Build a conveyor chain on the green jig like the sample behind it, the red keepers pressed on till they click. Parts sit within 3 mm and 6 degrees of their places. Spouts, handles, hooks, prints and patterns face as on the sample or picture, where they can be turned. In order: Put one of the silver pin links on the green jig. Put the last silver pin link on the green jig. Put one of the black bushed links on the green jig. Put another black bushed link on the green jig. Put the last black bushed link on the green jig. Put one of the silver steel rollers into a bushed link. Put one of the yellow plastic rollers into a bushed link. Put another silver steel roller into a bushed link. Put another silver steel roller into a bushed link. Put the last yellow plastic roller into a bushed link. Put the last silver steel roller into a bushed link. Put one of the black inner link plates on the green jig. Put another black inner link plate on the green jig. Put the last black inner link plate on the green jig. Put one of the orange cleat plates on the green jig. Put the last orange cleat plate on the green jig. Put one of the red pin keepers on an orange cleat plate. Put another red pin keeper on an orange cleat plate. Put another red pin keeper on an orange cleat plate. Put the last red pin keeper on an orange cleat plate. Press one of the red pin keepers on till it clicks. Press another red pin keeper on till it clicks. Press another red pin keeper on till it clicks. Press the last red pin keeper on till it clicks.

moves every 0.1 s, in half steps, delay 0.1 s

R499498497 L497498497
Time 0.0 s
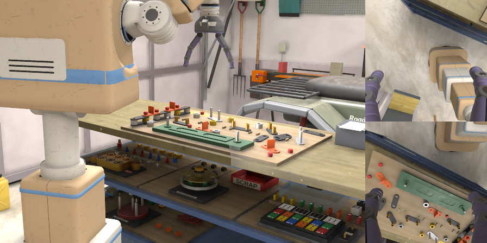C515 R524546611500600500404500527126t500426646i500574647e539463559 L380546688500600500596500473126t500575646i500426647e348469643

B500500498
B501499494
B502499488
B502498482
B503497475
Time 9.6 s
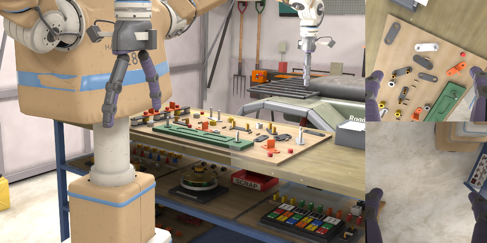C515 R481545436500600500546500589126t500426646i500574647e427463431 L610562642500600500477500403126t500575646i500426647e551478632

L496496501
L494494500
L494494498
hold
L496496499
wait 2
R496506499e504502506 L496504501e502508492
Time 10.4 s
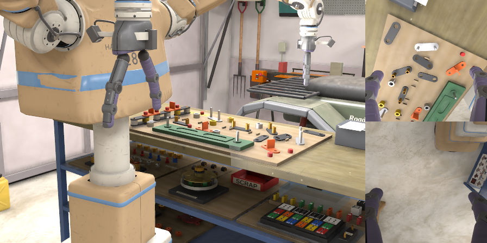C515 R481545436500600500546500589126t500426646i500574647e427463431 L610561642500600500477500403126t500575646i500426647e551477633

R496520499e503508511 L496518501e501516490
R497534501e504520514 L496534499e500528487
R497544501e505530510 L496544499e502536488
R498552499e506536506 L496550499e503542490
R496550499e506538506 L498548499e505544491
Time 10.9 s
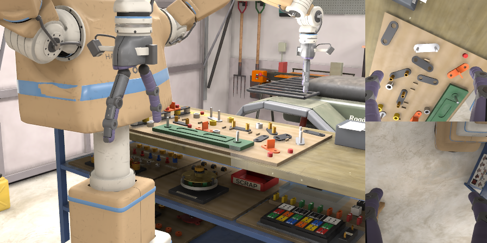C515 R481554436500600500546500589126t500426646i500574647e427469434 L610570642500600500477500403126t500575646i500426647e550484631

R496544501e504538506 L498542499e503542490
R497540501e504536506 L496538501e502540492
R496542499e505538504 L496540501e504542493
R496538499e505538504 L496538499e504542493
R498536499e504536506 L496536499e504542493
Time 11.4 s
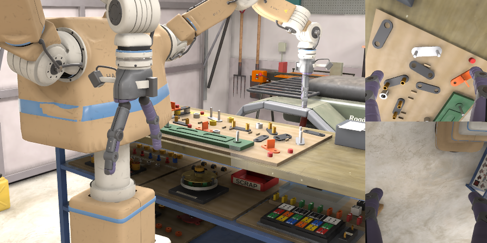C515 R481568436500600500546500589126t500426646i500574647e427479435 L610584642500600500477500403126t500575646i500426647e550494629

R497538501e504536506 L498536499e505542491
R497534501e504534508 L498532499e503540490
R496522499e501526511 L496518501e501530490
R496506499 L496504501e501514492
hold
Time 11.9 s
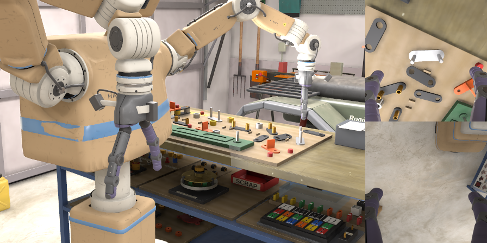C515 R481575436500600500546500589126t500426646i500574647e427487437 L610591642500600500477500403126t500575646i500426647e550502627

hold
hold
hold
Lt500492500i500508500
Lt500488500i500512500
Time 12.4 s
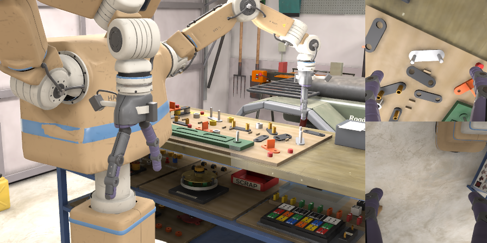C515 R481575436500600500546500589126t500426646i500574647e427486437 L610591642500600500477500403126t500573646i500427647e550502627

Lt500489500i500512500
Lt500491500i500511500
Lt500493500i500511500
Li500511500
Lt500495500i500504500
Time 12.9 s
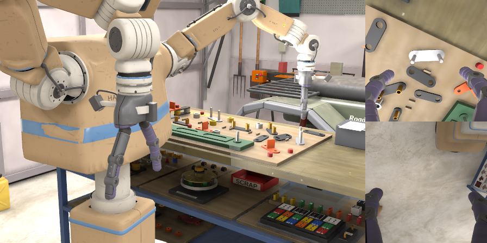C515 R481575436500600500546500589126t500426646i500574647e427486437 L610591642500600500477500403095t500557646i500446647e550502627

Lt500494500i500504500
Lt500497501i500510500
Lt500504500i500500499
Lt500498500i500500499
Lt500499499i500497500
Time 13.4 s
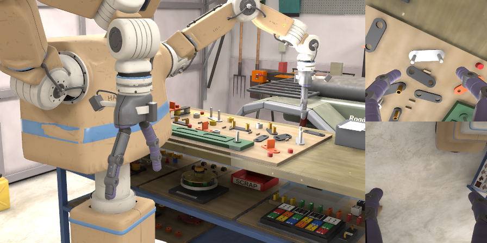C515 R481575436500600500546500589126t500426646i500574647e427486437 L610591642500600500477500403088t500556647i500451646e550502627

L496498499t500495499i500499500
L496502499
L496512499
L496532501
L497544501499500502500
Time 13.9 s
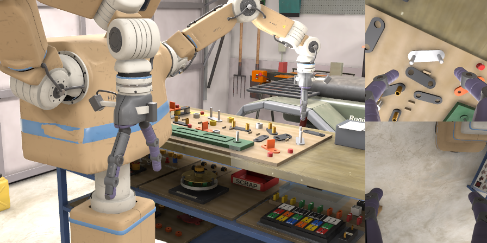C515 R481575436500600500546500589126t500426646i500574647e427486437 L610595642500600500477500403084t500551646i500450646e551503628

L497538501
L497526501
hold
L496500499
L496496499
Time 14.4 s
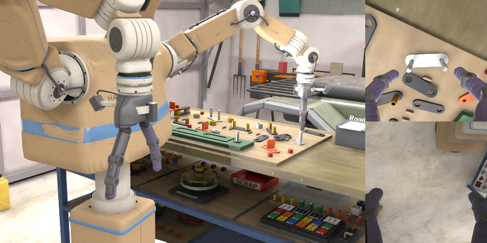C515 R481575436500600500546500589126t500426646i500574647e427486437 L609601642499600500477500403084t500551646i500450646e553507628

hold
L498498499
L496504499
L496512499499500497500
L496522501
L496526501t500496500i500505500
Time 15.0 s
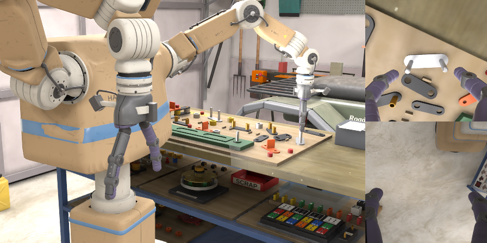C515 R481575436500600500546500589126t500426646i500574647e427486437 L609603642500600499477499403084t500551646i500450646e554508629

L498522499e508520507
L498514499i500505500
Lt500498500i500505500
Lt500498500i500505500
L496496499t500498500i500505500
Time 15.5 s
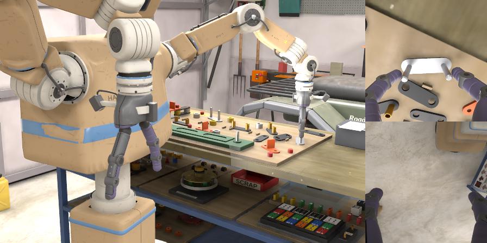C515 R481575436500600500546500589126t500426646i500574647e427486437 L609608642500600499477499403074t500547646i500456646e554510630

Lt500497500i500505500
Lt500496500i500500501
Lt500498500i500504500
L498492499t500494500i500509499
L497480501t500492500i500516498
L494462500t500491499
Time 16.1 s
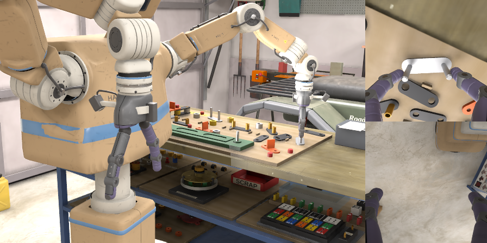C515 R481575436500600500546500589126t500426646i500574647e427486437 L609607642500600499477499403069t500544646i500459647e554510630

L483436501500494500500t500490499i500515498
L467418504500486500500t500489499e463450515
L447414508500478500500e447444533
L429426511500470500500e440450544
L416450513501464503500e437462553
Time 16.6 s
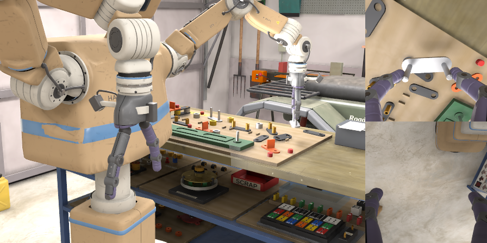C515 R481575436500600500546500589126t500426646i500574647e427487437 L599589644501600499492499400068t500544646i500460647e542496637

L413474514501462503500e440480561
L419488511501464503500e446496562
L431496511499468502500e454504550
L449498509499476502500e469502532
L469496505501486503500e486500512
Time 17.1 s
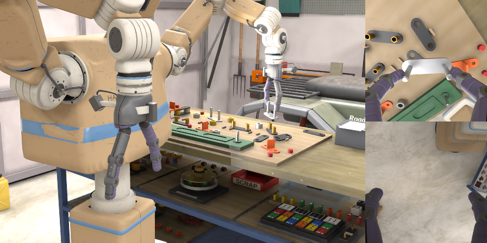C515 R481575436500600500546500589126t500426646i500574647e427486437 L581586647501600499522499402068t500544646i500460647e527494652

L485496499
hold
hold
hold
B498499500
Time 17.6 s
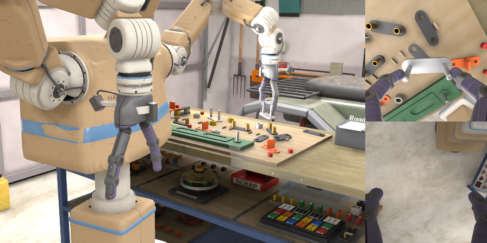C515 R481575436500600500546500589126t500426646i500574647e427486437 L579586647500600500524500403068t500544646i500460647e526494653

B489496502
B474492506
B461487510
B452484512
B450483512
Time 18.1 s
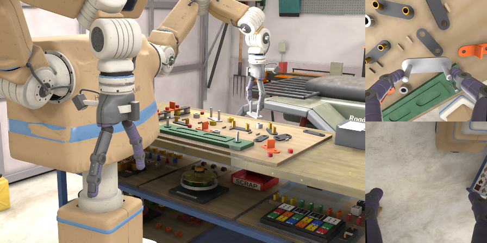C515 R468575439500600500544500590126t500426646i500574647e413487439 L561586653500600500527500404068t500544646i500460647e507493657

B455485510
B467489508
B483495504
hold
hold
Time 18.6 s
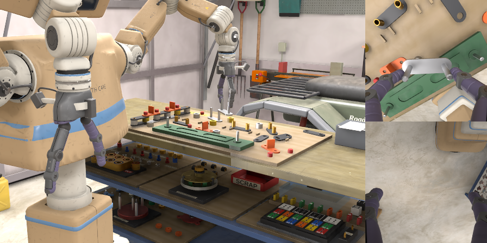C515 R456575442500600500542500591126t500426646i500574647e402487440 L544586658500600500529500404068t500544646i500460647e491494660

hold
hold
hold
hold
hold
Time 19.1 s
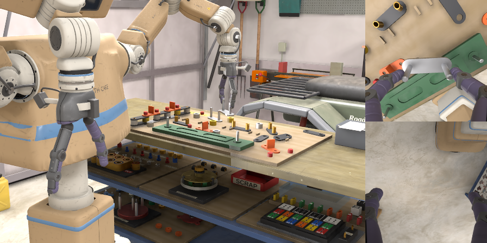C515 R456575442500600500542500591126t500426646i500574647e402486440 L544586658500600500529500404068t500544646i500460647e491494660

L489496501500496500500
L477496501500490500500
L454496504500480500500
L437496505500472500500
L427500506500468500500
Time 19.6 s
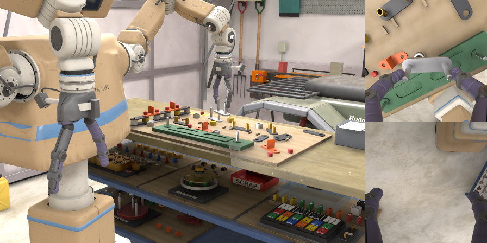C515 R456575442500600500542500591126t500426646i500574647e402486440 L536586658500600500541500409068t500544646i500460647e484494665

L420506508500464500500
L415522508500462500500
L417536509499464502500
L424546507499466502500
L431548505501468503500
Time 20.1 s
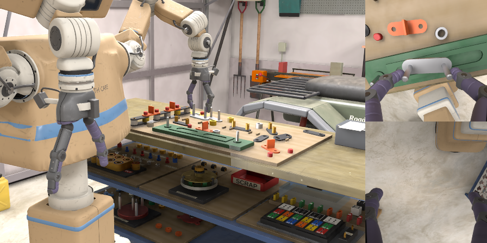C515 R456575442500600500542500591126t500426646i500574647e402487440 L515594661501600500569499427068t500544646i500460647e467497673

L449538502501478503500
L468524502500486500500
L485510501
hold
hold
